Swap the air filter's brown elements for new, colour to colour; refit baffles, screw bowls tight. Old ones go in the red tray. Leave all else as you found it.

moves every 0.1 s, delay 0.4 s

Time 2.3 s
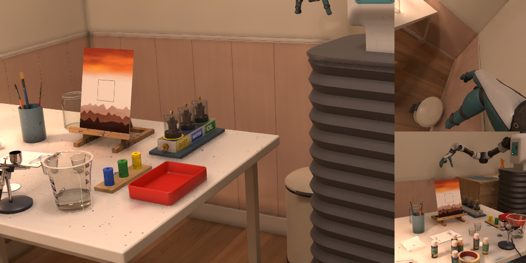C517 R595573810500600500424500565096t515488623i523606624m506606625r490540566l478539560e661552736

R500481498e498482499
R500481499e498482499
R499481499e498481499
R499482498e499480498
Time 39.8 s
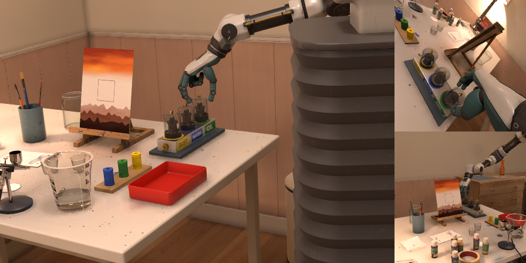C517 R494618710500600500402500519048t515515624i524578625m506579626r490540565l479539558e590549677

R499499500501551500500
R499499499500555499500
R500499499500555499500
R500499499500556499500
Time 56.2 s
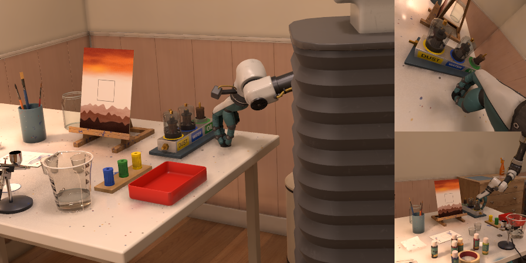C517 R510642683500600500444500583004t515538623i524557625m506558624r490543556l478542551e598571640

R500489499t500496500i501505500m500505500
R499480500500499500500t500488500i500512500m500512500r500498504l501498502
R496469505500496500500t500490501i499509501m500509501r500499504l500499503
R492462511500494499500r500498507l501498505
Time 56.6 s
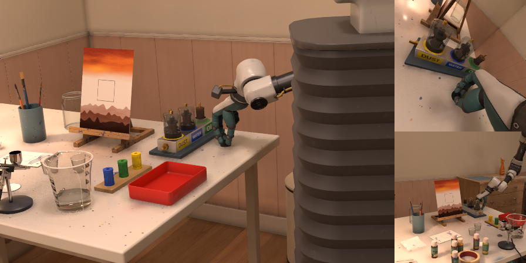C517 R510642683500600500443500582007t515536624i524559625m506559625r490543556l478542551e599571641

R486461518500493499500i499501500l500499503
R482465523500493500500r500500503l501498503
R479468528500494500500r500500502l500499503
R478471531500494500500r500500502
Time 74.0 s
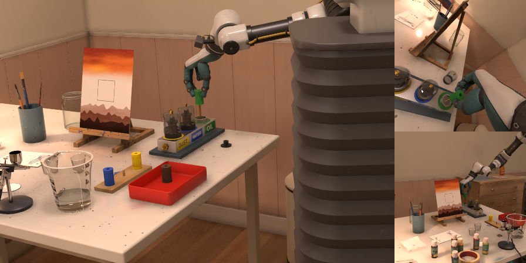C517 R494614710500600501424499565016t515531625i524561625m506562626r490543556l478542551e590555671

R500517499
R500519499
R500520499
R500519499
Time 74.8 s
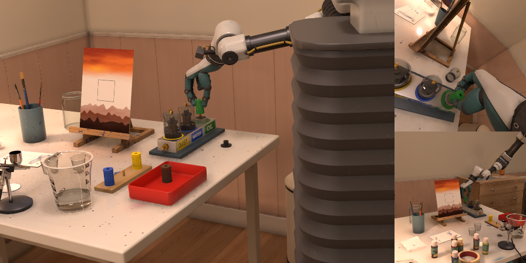C517 R494622710500600501424499565016t515531624i524561625m506562625r490543556l478542551e587559666

R501506499
hold
hold
R501504499499501499500t501510497i499497499m500494497
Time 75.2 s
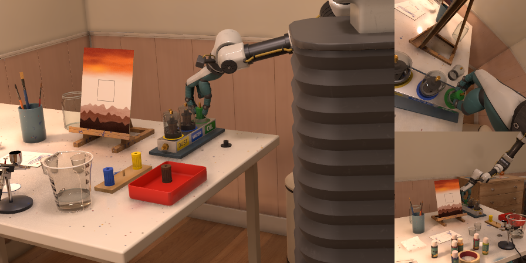C517 R493627710499600501424499565016t515530624i524561625m506561625r490543556l478542551e585562664

R501502499499502499500t500501500i500501500m500500501
R501500499t500498500i500502500m500502500
R501498498500499500500t500496500i500504500m500504500
R500492499t500494499i500506500m500506499r500499502l500499501
R500485499t500496500i500507501m500506500r500498506l501497503
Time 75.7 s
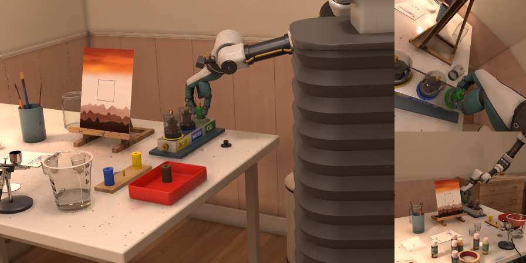C517 R493627710499600501424499565016t515530624i524561625m506562625r490543556l478542551e585562663

R500478498i500504500m500504500r500499505l500499504
R500474498i500501500m500501500r500499503l501498504
R502475495500503500500t500501500r500500502l501499505
R505478491500506500500r500500502
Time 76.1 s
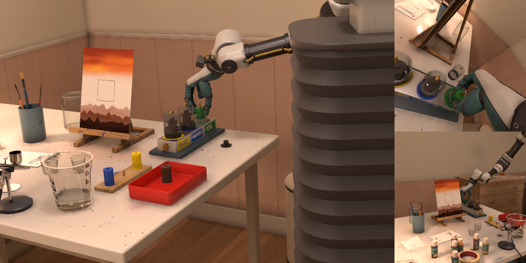C517 R494627710500600500424500566025t515526624i524565625m507566625r490542556l478542551e586561664

R511488483500507500500r500500502l500500503
R516498474500507500500r500500502
R521510467500507499500r500500502l500500501
R523519465500507499500r500500502
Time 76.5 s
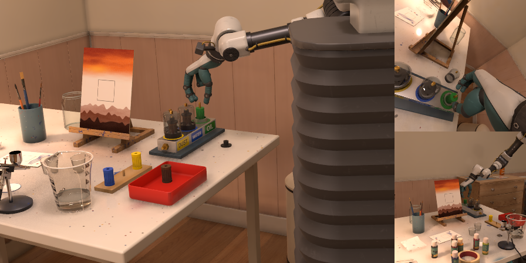C517 R494617709499600501426499567031t515524624i524569625m507570625r490541561l479539556e589557669

R522526466499507500500
R520528469500507500500
R516527474500507500500r500500501
R512523481500506500500
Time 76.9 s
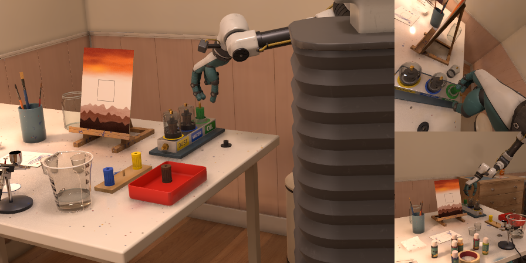C517 R500616700500600501433499574030t515524624i524569625m507570625r490541564l479539559e596559665

R506514489
R501504496500501500500
hold
hold
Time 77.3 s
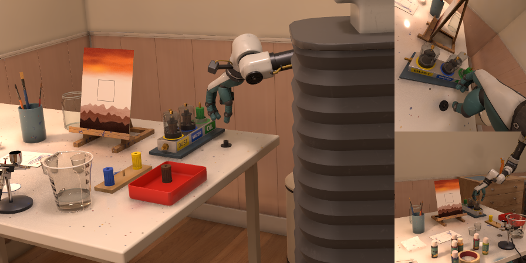C517 R509629685499600500442499582030t515524624i524569625m507570625r490541566l479539559e602568646

hold
hold
R499499499
hold
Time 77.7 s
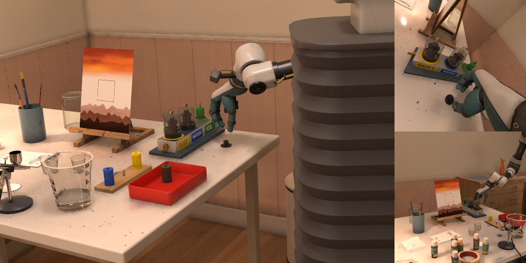C517 R510632683499600500444499583030t515524624i524569625m507570625r490541566l479539559e602569644

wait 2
R500501499t500502500
R501505499t501509498i499497499m500497499r500500499l500500499
R501513499t500503500i500499500m500499500r500499500l501500500
R500519499t501508498i499496499m500496499r500500498l500500499
R500520499t500499501i500501501m500500501r500500501l500500501
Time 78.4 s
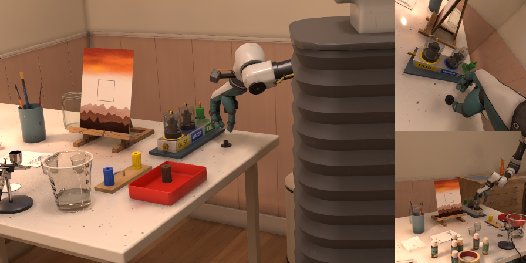C517 R510632684499600500444499583030t515524624i524569625m507570625r490541566l479539559e601569644

R499516499500500499500t501507498i500498499m500496499r500500499l500500499
R499509499t500498501i500501501m500500501r500500501l500500501
Rt500506498i500497499m500496499r500500499l500500499
Rt499498501i500501501m500500501r500500501l500500501
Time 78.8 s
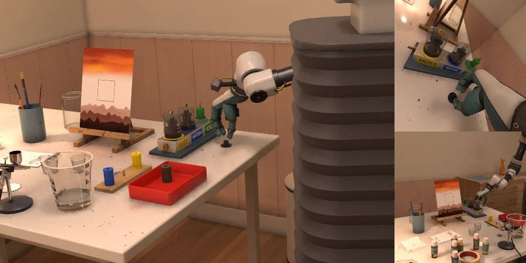C517 R510638683500600500444500583020t516532623i523566624m506567624r490540565l479539559e600570642

Rt499495501i500500501
Rt499496502m500499501
Rt500502501i500495500m500495500
R500500500i500494500
Rt500505500i500494500m500495500
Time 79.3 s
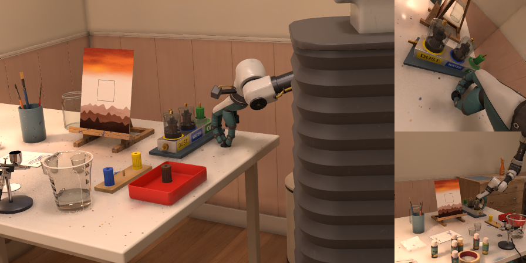C517 R510642683500600500444500583015t516534623i523565625m506564624r490540565l478539559e598571641

Rt500505500i500494500m500495500
Rt500504499i500497499m500498499
Rt501509497i499495498m500497498r500500498l501501498
Rt502515495i499493497m499495497r500500497
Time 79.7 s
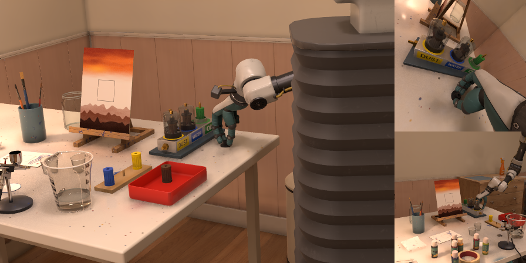C517 R510642684500600500444500583014t515533625i523562626m507561625r490540566l478539560e598571641

Rt502514495r500500497l501500497
Ri499493497m499493497r500500497l500500498
Ri499492497r500500497l500500498
Rt501512496r500500497l500500498
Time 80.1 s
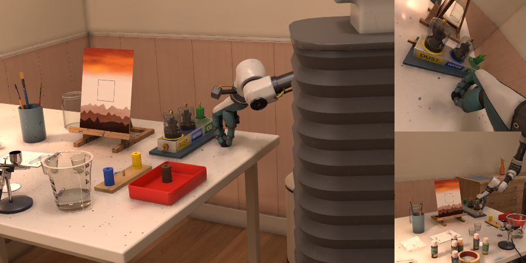C517 R510642684500600500444500583007t515536624i523559625m507558625r490540566l479539559e598571641

R499491500i498493498r500500497l501501498
R499479500500498500500
R496467505500496500500r500501497l500501498
R491460512500494500500
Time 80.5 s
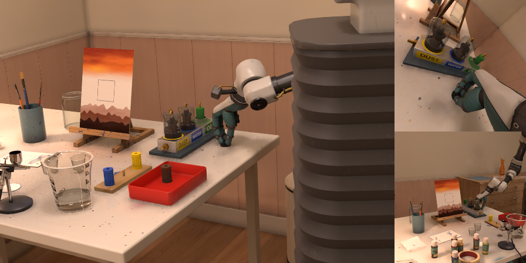C517 R510642684500600500444500583004t516538624i524558625m506557624r490540562l479540556e598571641

R485457520500493500500
R482460525500493500500t500513495r499501499l500501498
R478465530500493500500
R476469533500493500500
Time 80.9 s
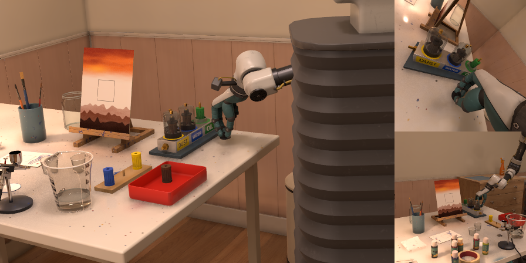C517 R510635685500600500442500581005t515538624i523558625m505557624r490540559l479541554e601569645

R476476532500493500500r500501499
R479484530500494500500
R485494522500494500500
R492503511501495500500
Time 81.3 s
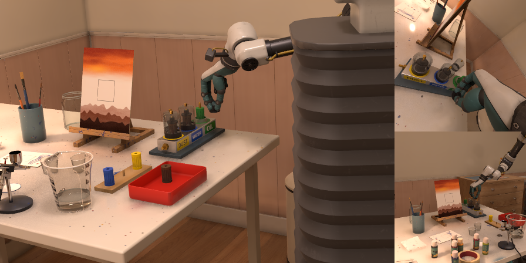C517 R503618696500600500433500575004t515538624i523558625m505557624r490541557l478542551e599560663

R497507503501497500500
R499507500
R500504499
hold
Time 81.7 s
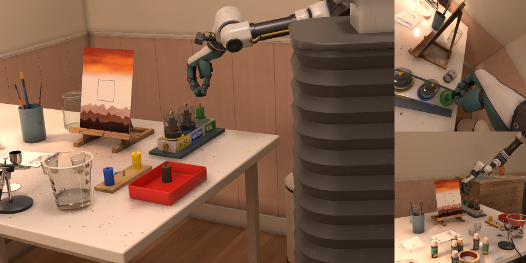C517 R495612709500600500426500567004t515538624i523558625m505557624r490542556l478542551e591554672

R500499499500500500500
hold
hold
R500500499
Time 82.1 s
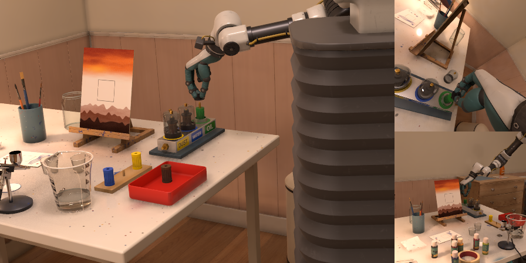C517 R494615710500600500425500566004t515538624i523558625m505557624r490542556l478542551e590555671

R500502499
R500503498
R500502499
R500502499
R499502499
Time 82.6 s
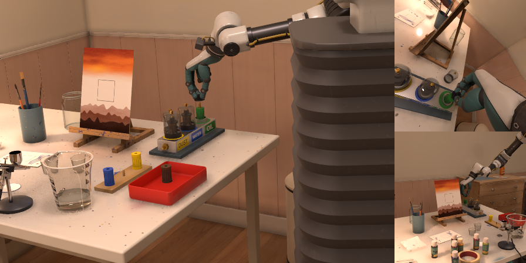C517 R494616710500600500425500566004t515538624i523558625m505557624r490542556l478542551e590555671

R499502499
R500502499
R501503499
R501505499t499513495i499492497m501495498r500501500
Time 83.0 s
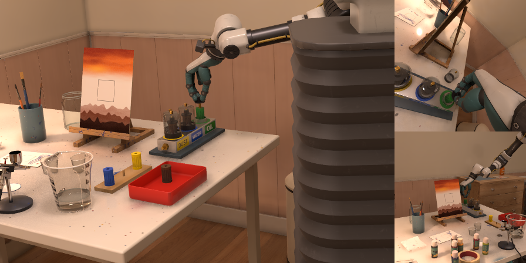C517 R494617710500600500425500566004t515538624i523558625m505557624r490542556l478542551e589556670

R501507499
R500508499
R500508499
R501507499t502513495i498494498
